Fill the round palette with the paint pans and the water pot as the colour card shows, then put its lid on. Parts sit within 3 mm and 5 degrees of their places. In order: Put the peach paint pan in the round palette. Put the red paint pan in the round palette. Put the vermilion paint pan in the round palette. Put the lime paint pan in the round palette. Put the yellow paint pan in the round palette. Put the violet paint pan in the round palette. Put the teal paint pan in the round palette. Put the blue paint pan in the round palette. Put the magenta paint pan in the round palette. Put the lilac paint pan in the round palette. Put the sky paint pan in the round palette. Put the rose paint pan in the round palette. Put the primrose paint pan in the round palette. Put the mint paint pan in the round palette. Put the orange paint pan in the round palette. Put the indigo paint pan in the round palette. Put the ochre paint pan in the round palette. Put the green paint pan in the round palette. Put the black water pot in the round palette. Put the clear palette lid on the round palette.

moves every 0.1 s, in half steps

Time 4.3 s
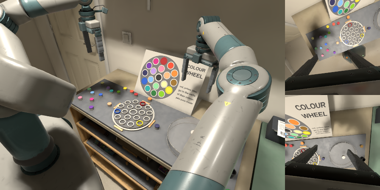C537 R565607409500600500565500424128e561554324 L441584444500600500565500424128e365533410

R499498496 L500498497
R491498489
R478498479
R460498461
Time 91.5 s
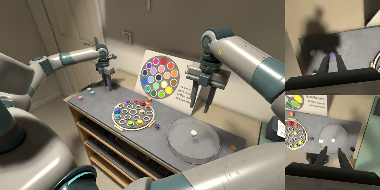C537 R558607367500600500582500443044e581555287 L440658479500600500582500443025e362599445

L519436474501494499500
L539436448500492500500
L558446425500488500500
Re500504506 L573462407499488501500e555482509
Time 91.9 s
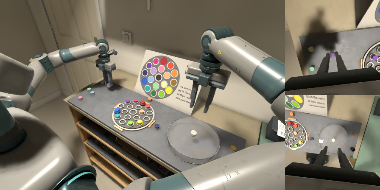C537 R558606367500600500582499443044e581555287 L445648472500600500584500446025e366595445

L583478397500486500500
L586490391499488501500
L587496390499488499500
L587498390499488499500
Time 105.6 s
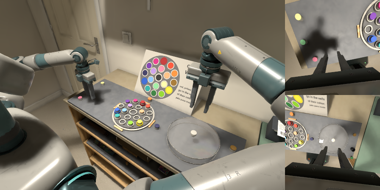C537 R558606367500600500582500443044e581556287 L420648442501600500578499437040e335596435

L386518549501488501500
L403522543501490501500
L427524530501492501500
L451520519
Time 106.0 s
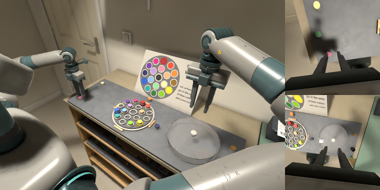C537 R558606367500600500582500443044e581556287 L402652449501600500582499442040e321597427

L473512510
L489506503
L497500500500500500500
hold
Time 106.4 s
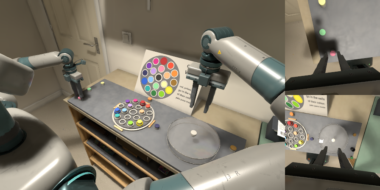C537 R558607367500600500582500443044e581556287 L399654451500600500582500443040e318597425

hold
L500498497
hold
hold
L501498496
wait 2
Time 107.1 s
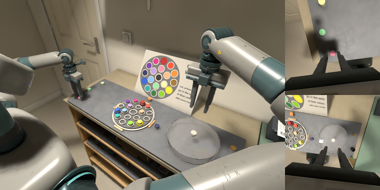C537 R558606367500600500582500443044e581556287 L399654451500600500582500443040e318597425

hold
L501516499
L501532499
L501534499
L500522497
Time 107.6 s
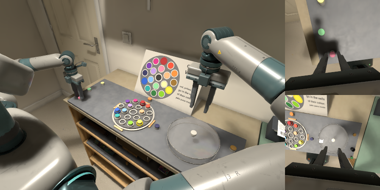C537 R558606367500600500582500443044e581556287 L399658451500600500582500443040e319598425

hold
hold
hold
L500498497500500500460
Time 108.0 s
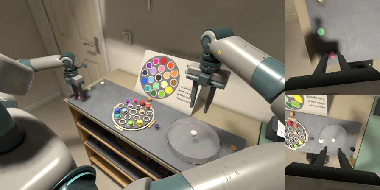C537 R558606367500600500582500443044e581556287 L399659451500600500582500443040e318598425

hold
hold
hold
L500494500
L500478500
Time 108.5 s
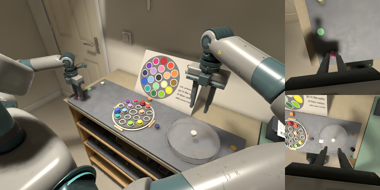C537 R558606367500600500582500443044e581556287 L399659451500600500582500443025e318598425

L503460497e507484507
L521442493
L544436487
L575442478
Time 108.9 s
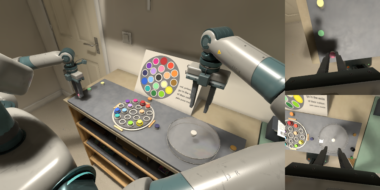C537 R558606367500600500582499443044e581555287 L402652450500600500582500443025e321596426

L600454471
L618470467
L625484465
L630494464e624498559
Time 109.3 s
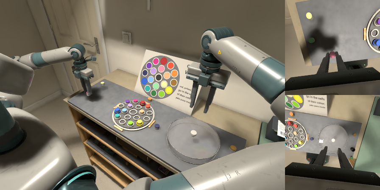C537 R558607367500600500582499443044e581555287 L420646445500600500582500443025e337595436

L631498462e628498552
L631498462e632498544
L631498462e635500539
L630498464e635500530
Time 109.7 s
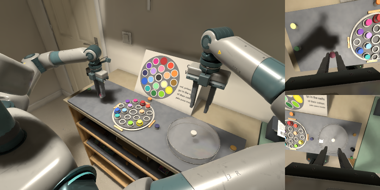C537 R558607367500600500582499443044e581555287 L442646440500600500582500443025e359594444

L630498464e636496520
L630498464
L630498464
L630496464
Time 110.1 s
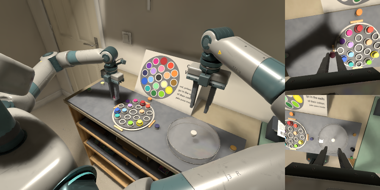C537 R558607367500600500582499443044e581556287 L461646435499600500582500443025e381594447

L628498465
L622498465
L614502468
L593510473
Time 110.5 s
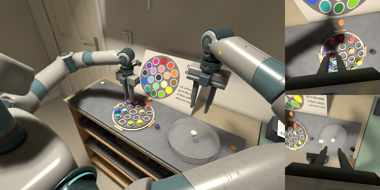C537 R559607367500600500582500443044e581555287 L484646428499600500582500443025e403593445

L573518479
L546524486
L528524491
L513520496
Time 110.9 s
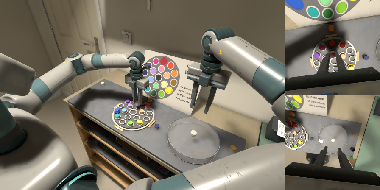C537 R559607367500600500582500443044e581555287 L495649426500600500582500443025e413595443

L503516497
hold
hold
hold
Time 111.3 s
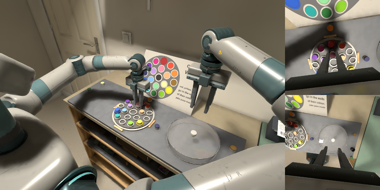C537 R559607367500600500582500443044e581556287 L495652425500600500582500443025e413597443

L499498499
Le500494500
hold
hold
hold
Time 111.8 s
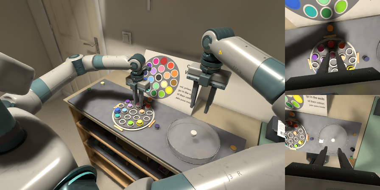C537 R559607367500600500582500443044e581555287 L496651425500600500582500443025e413596443

L496510499
L496518499
L496522499
L497516500
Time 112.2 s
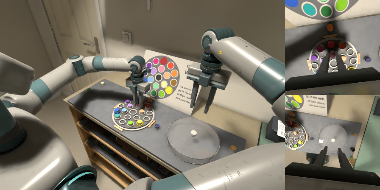C537 R559607367500600500582500443044e581555287 L495654425500600500582500443025e413597443

L497508500
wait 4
L496500499
L494500500
hold
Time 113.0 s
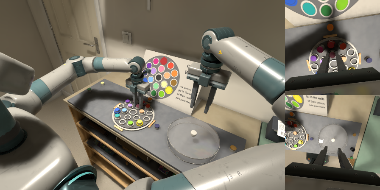C537 R559607367500600500582500443044e581555287 L495655425500600500582500443025e412598443

hold
L497500500500500500510
hold
hold
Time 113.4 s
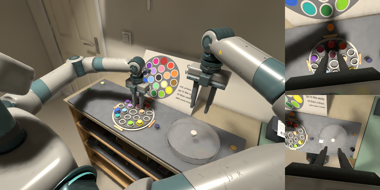C537 R559607367500600500582500443044e581555287 L495655425500600500582500443035e412598443

hold
L497494500
L499478499
L494462500
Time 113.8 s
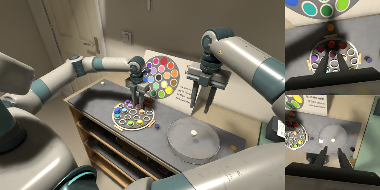C537 R559607367500600500582500443044e581555287 L495654426500600500582500443035e412598443

L482456513
L464462532501500501505
L440476556
L422488575500500500500
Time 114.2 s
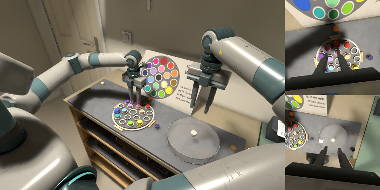C537 R559607367500600500582500443044e581555287 L489648431500600500582500443040e408595444

L408496589
L403498595
L398498596e401500510
L398498596e407496504
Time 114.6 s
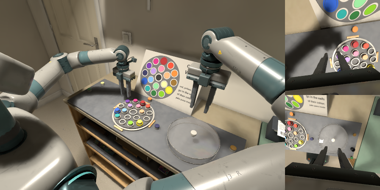C537 R558607367500600500582500443044e581555287 L473648447501600500582499443040e391595447

L398498596e410496502
L400498598e417500497
L400498598e424500496
L400498598e431500494
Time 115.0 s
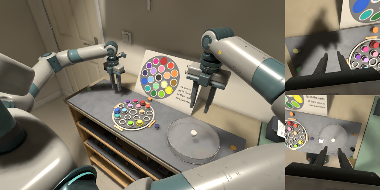C537 R558607367500600500582500443044e581556287 L457648464501600500582499443040e376595447

L400498595e435500493
L400500595e442500491
L400504595e448502491
L401508596e456502491
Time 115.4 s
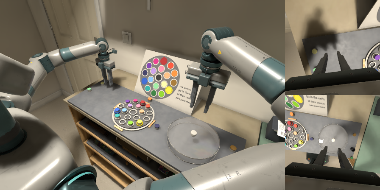C537 R558607367500600500582500443044e581556287 L440649480501600499582499443040e365594445

L410516588
L422522575
L442524555
L461520537
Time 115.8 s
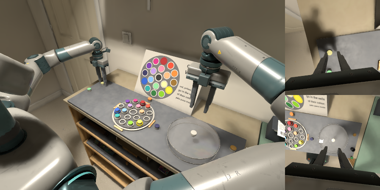C537 R558606367500600500582500443044e581556287 L428653492501600499582499443040e359596444

L479512519
hold
L497500500
hold
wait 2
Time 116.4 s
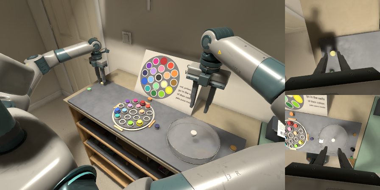C537 R558607367500600500582500443044e581556287 L426654494500600500582500443040e358597444

hold
L503496497
hold
hold
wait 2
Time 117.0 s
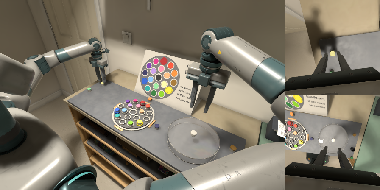C537 R558607367500600500582500443044e581556287 L427654494500600500582500443040e358596444

L501516499
L501532499
L501534499
L501522499
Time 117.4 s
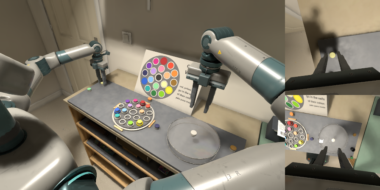C537 R558607367500600500582500443044e581556287 L427658494500600500582500443040e358598444

L500508497
hold
hold
L499498499500500500460
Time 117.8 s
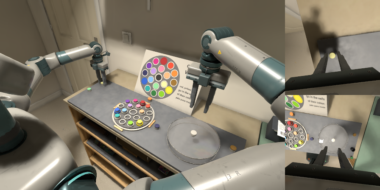C537 R558606367500600500582500443044e581556287 L427659494500600500582500443040e358599444

hold
hold
hold
L500494497
L500478497
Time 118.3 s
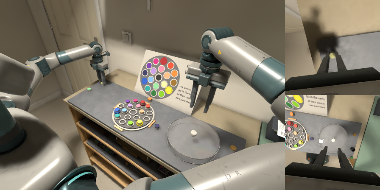C537 R558607367500600500582500443044e581556287 L427659494500600500582500443025e358599444

L503458494
L514440480500498500500
L528434460500494500500
L548442433500492500500e517476505
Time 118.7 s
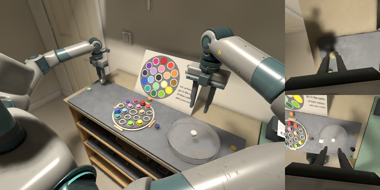C537 R558606367500600500582499443044e581556287 L429651492500600500583500444025e359596444

L565454410500492500500e526478505
L576470393500492500500
L582486384499492501500
L584494381497492500500
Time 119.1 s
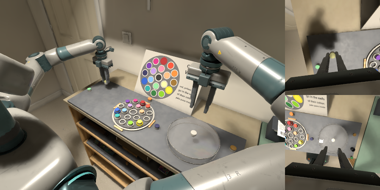C537 R558607367500600500582500443044e581556287 L439646479500600501585500447025e362593445

L586498380497490500500
L586498380499490499500
L586498380499490499500e572498509
L584498381499492499500e578498509
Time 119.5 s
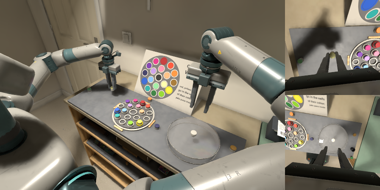C537 R558607367500600500582500443044e581555287 L455646457500600501588501453025e372594446

Re500498503 L584498381499492499500e585494507
L584498381499492499500
L584498381499492499500
L584498381497490500500
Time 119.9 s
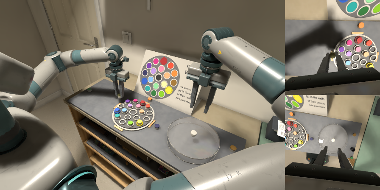C537 R559607367500600500582500443044e581555287 L469646437500600501590500457025e386593447

L584500381499490501500
L584506384500490500500
L583512385500492500500
L575520394499492499500e601506478
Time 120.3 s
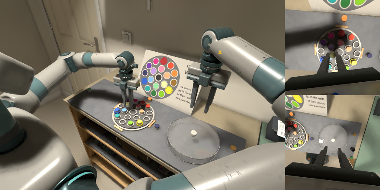C537 R559607367500600500582500443044e581555287 L483646418499600501593501462025e405593445

L564524408499492499500
L546524433
L532520453
L514514474
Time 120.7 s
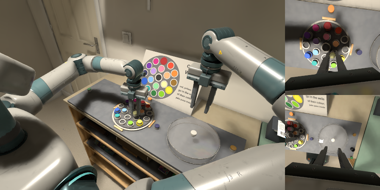C537 R559607367500600500582500443044e581555287 L492650406499600500594501466025e417595442

L505506489
hold
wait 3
L496498499
L494498500
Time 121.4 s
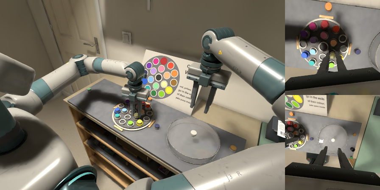C537 R559607367500600500582500443044e581555287 L494652404500600500594500466025e419595441

hold
hold
hold
hold
L497510500
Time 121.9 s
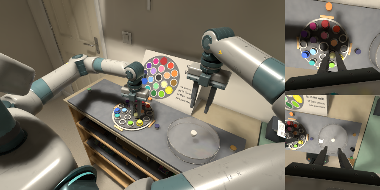C537 R559607367500600500582500443044e581555287 L493652404500600500594500466025e418595442

L499518501
L497522500
L499518501
hold
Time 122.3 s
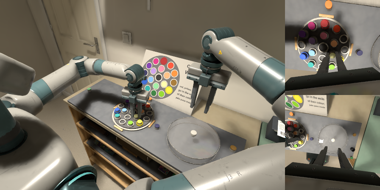C537 R559607367500600500582500443044e581555287 L493655404500600500594500466025e418597442

hold
hold
L497500500500500500510
hold
hold
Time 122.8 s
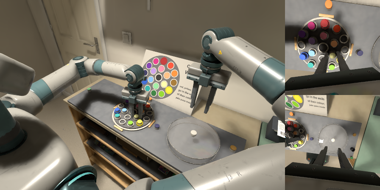C537 R559607367500600500582500443044e581555287 L493655404500600500594500466035e418598442

hold
L497488497
L497468497
L489456506
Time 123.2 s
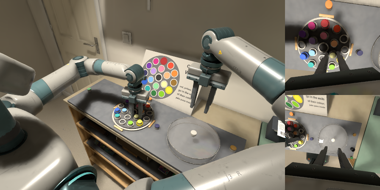C537 R559607367500600500582500443044e581555287 L493654404500600500594500466035e418597442

L472456520501504499500
L447470540500506500505
L422484561500508500500
L404494577500508500500
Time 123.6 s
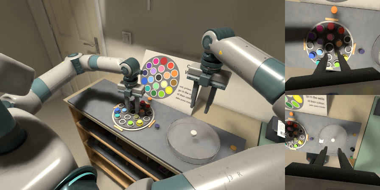C537 R559607367500600500582500443044e581555287 L487648409500600500593500463040e410594444

L393498585500508500500
L390498588500508500500
L387498588500510500500
L387498588500510500500e370500502
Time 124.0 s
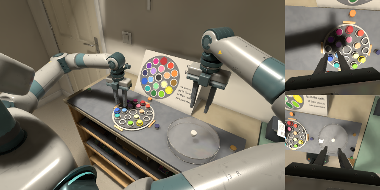C537 R559607367500600500582500443044e581555287 L469648424501600500591499459040e388595447

L387498588501510501500
L387498591501508501500
L388498590501508501500
L388500590500508500500
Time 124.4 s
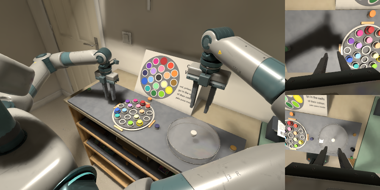C537 R558607367500600500582500443044e581555287 L453648437501600500589499454040e367595446

L388498590500508500500
L387498588501510501500
L387498588501510501500e410494472
L387502588501510501500
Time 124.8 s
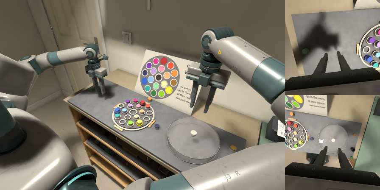C537 R558606367500600500582500443044e581555287 L432648454501600500586499449040e349596441

L388506590501508501500
L394512584501508501500
L405518575501508501500
L426522559501508501500
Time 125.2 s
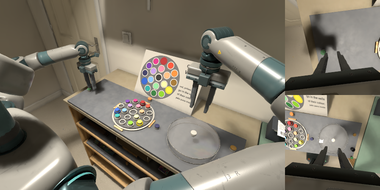C537 R558606367500600500582500443044e581555287 L414650469501600500583499444040e337596436

L447524543
L468518525
hold
L493502502
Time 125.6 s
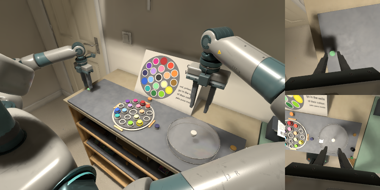C537 R558607367500600500582500443044e581555287 L407654475500600500582500442040e333597434

hold
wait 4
L503496497
hold
hold
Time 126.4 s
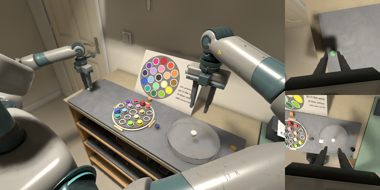C537 R558606367500600500582500443044e581555287 L407654475500600500582500443040e333597434

hold
hold
L501516499
L501532499
L501536499
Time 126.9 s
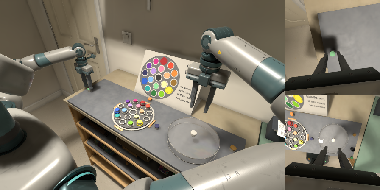C537 R558606367500600500582500443044e581555287 L407655475500600500582500443040e333598434

L501522499
hold
hold
hold
